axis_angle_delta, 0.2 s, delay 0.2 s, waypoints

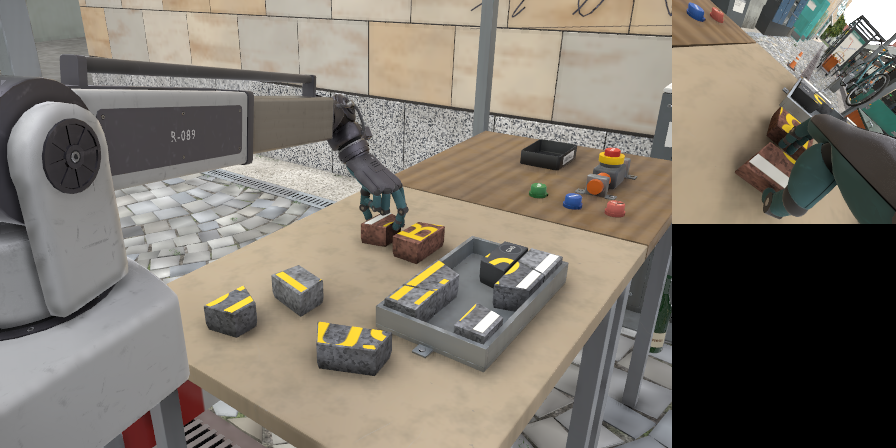R 803 26 49, 1 0 -100, -14 -99 0, 59, tips 15 10 122, 24 84 123, 6 84 123, -8 32 78, -18 32 70. Base. Camera -190 -474 533, 78 48 -41, 52 -86 -2

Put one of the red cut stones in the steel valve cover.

position: 0.0 0.0 -0.4; rotation: 0.26 -0.05 0.96 0.6; gripper: 3.4; thumb: 0.0 0.7 -0.1; index: 0.0 -1.0 0.0; middle: 0.0 -0.9 -0.1; ring: 0.0 0.0 0.0; little: 0.0 0.0 0.0
base: 0.0 0.0 0.0
